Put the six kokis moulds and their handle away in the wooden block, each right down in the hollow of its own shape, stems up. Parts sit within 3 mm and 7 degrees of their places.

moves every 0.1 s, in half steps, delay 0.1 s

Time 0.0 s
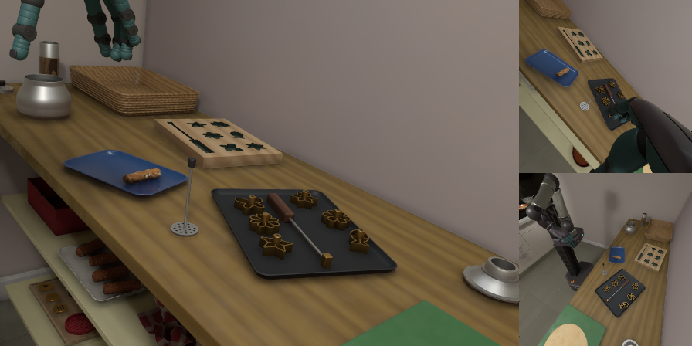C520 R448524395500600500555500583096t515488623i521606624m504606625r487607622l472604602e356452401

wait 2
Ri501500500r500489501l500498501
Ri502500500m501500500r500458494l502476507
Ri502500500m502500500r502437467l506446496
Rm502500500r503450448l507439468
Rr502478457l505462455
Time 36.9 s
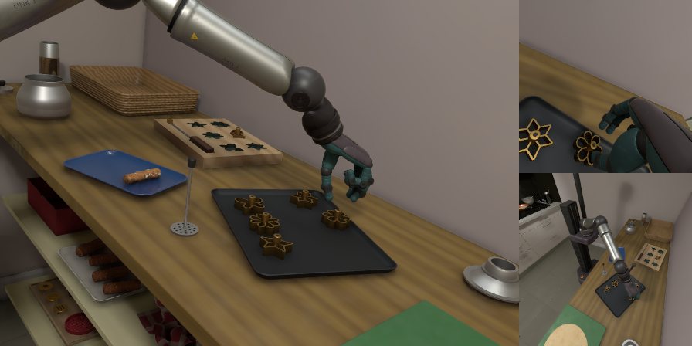C520 R552587474506600502595493530034t515522625i523571625m506571625r490540566l479539559e441503461

hold
R496498499500502500500
hold
hold
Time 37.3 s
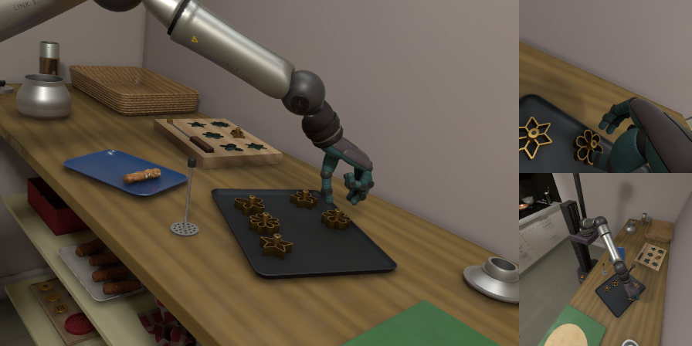C520 R552588473506600502595493529034t515522625i523571625m506571625r490540566l479539559e442504460

R497498501
R497502501t500506500i500495500m500495500
R497512503
R497522503501500498500t500506500i500495500m500495500
R497530503t500505500i500494500m500495500
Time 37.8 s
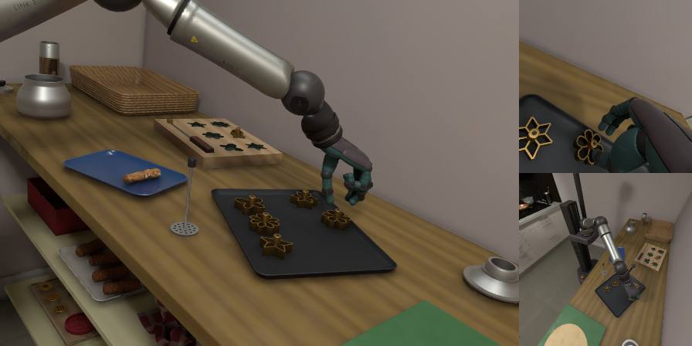C520 R552588474506600502595493529026t515526625i523567626m506568625r490540566l479539559e442504460

R497532501t500505500i500495500m500495500
R497526501t499505500i500494500m500495500
R496518499t499505500i500494500m500495500
Rt500505500i500494500m500495500
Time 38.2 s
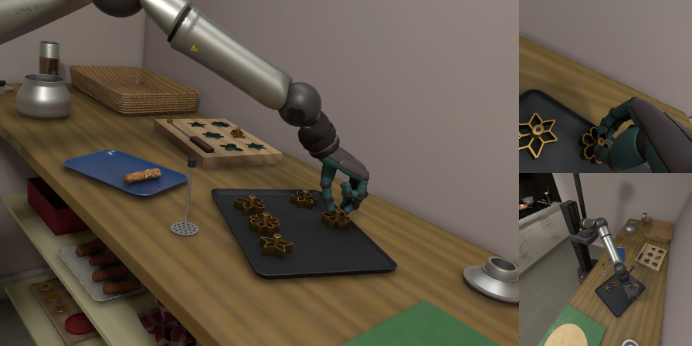C520 R552593474507600502595493529014t515532625i523561626m506562625r490540566l479539559e443507460

Ri500494500m500495500
R498500499t500500499i500495500m501500500
Rt500506498i500497499m500498499
R498498499t501511497i499497498m500497498r500501498l500500498
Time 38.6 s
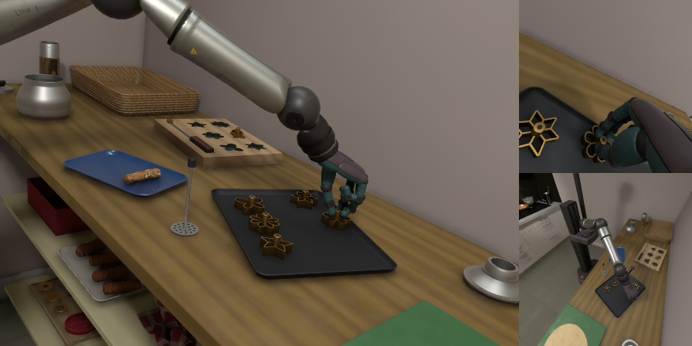C520 R552594474507600502595493529007t515535625i524555626m506558626r490540566l479539559e443507460

R498496499t501510497r500500497
R498492499i499497498m500496498l501500497
R498482499r500500497
R497460501i499496498r500500497l501501498
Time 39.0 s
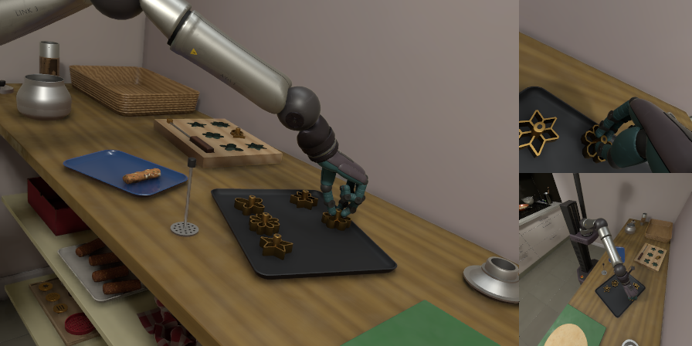C520 R552594474507600502595493529005t515537624i524556626m506558625r490540563l479539557e443507460

R489438511500498500500r500500497l500500498
R474418533r500500497l500500498
R458414559500496500500t501509498i499495499m499495498l500500498
R439426586500496500500t501511497m499494498r500501497l500501498
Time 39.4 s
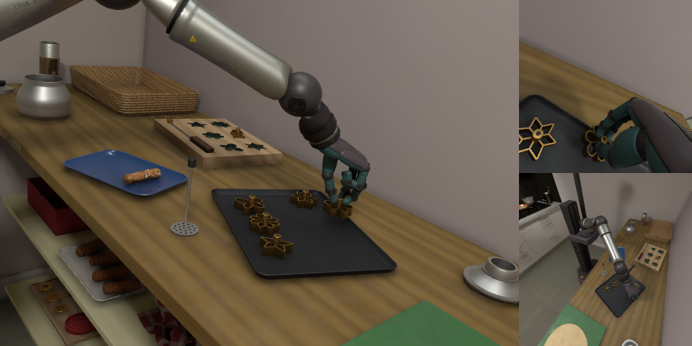C520 R551587475507600502595493530005t515537624i524555625m506558625r491540560l479539554e440502461

R427446600500496500500i499494498m500494497l500501498
R421466609500496500500m500493497e440446567
R418478612500496500500r499501499l500501499e441458569
R417488614500494500500e441466569
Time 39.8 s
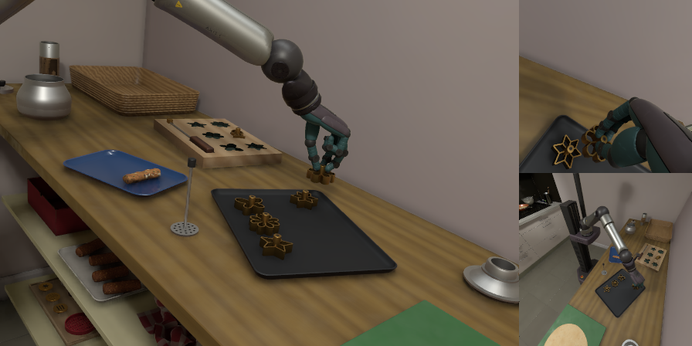C520 R541577490507600502595492532004t515537624i524554625m506558625r491541557l479541552e431491469

R417492614500494500500
R417496614500494500500t501511496r500502499l500501499
R417498616500494500500
R417498616500494500500
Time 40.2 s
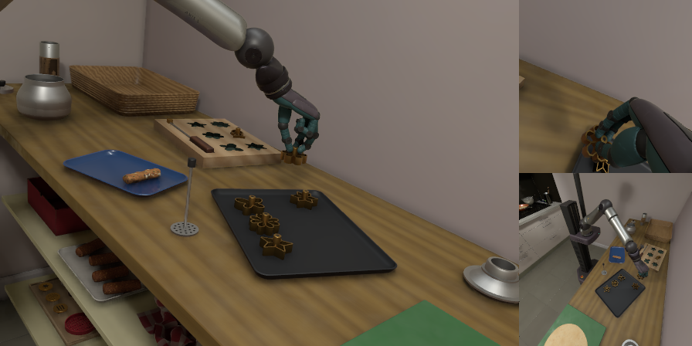C520 R527575509507600503594492535004t515537624i524554625m506558625r490542556l478542551e421485480

R417498616
R417496614500494500500
R417498614
R417498614500494500500
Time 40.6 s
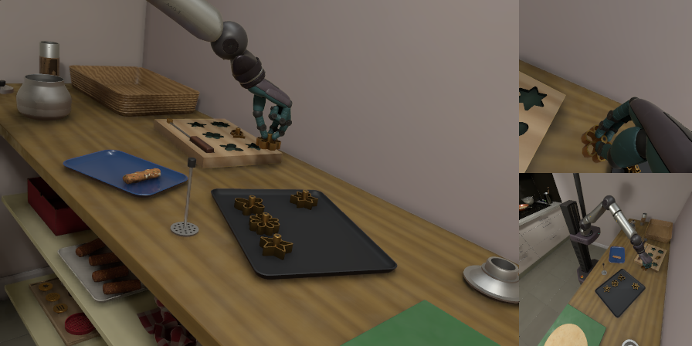C520 R514575528507600503592492537004t515537624i524554625m506558625r490543556l478542551e411483491

R417500614499494502500
R419500615500494500500
R419500615500494500500
R420504613
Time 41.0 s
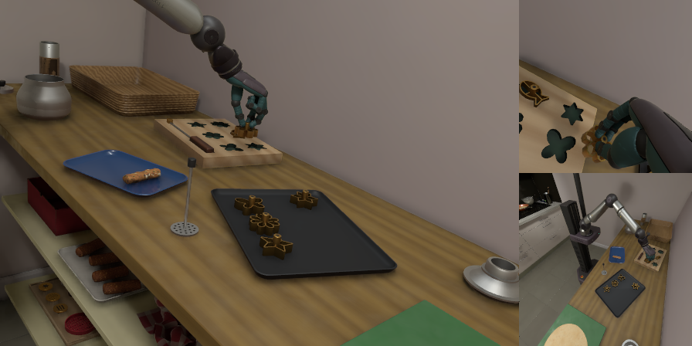C520 R500575547507600503591493540004t515537624i524554625m506558625r490543556l478542551e400485501

R419512610500496500500
R421522609502496501500e439546562
R431534595502496501500
R451544567
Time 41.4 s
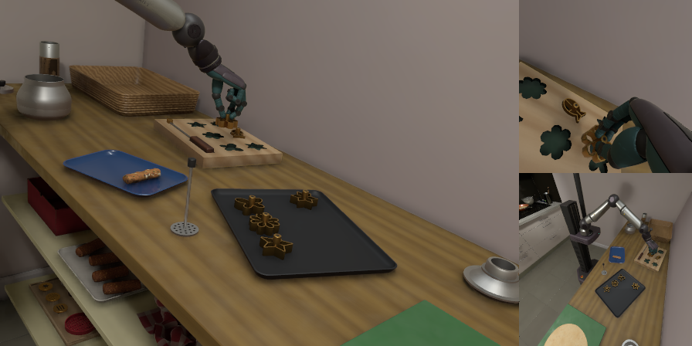C520 R487577566507600503590493543004t515537624i524554625m506558625r490543556l478542551e390490511

R471544536
R488530515
hold
hold
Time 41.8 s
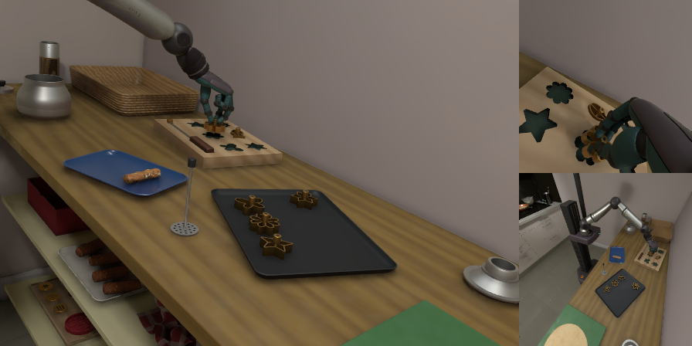C520 R480584575506600503590493543004t515537624i524554625m506558625r490543556l478542551e385496516

hold
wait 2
R500502496498496499500
R500506496498492499500
R500510494499488497500
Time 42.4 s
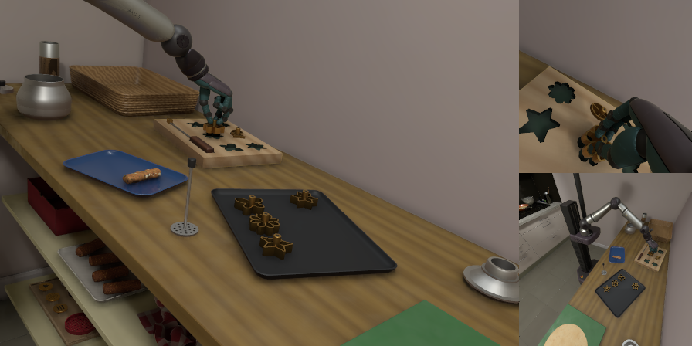C520 R480585575506600503590493544004t515537624i524554625m506558625r490543556l478542551e385496517

R500512496499488497500
R500510496
R499510497
R499510497m500492497
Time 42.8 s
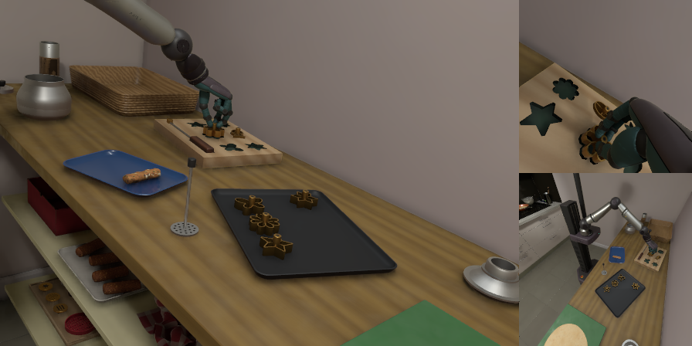C520 R480587575507600503587492549004t515537624i524554625m506558625r490543556l478542551e388496515

R500510496
R500510496
R500510496
R499510497
